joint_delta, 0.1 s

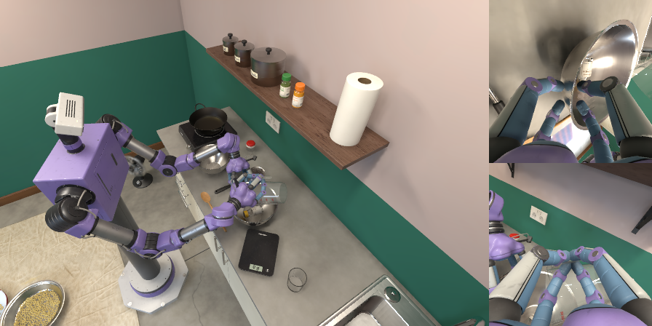R joints 35 0 93 -140 72 -130, 788 -55 315, 65 76 -6, 68 -61 -40, 8, tips 0 -12 175, 11 -3 176, -2 15 176, -13 5 177. L joints 40 -6 81 75 -129 -143, 718 58 103, 21 -55 -81, 86 -28 42, 43, tips 0 31 179, 31 0 179, 0 -31 179, -31 0 179. Camera 662 -839 1248, 5 69 -72, 100 -7 0

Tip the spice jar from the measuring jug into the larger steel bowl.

R500500501500500499492t501527478i473519479m516470478r529477477 L500500501500499500499t500500500i498501500m500500500r500500500
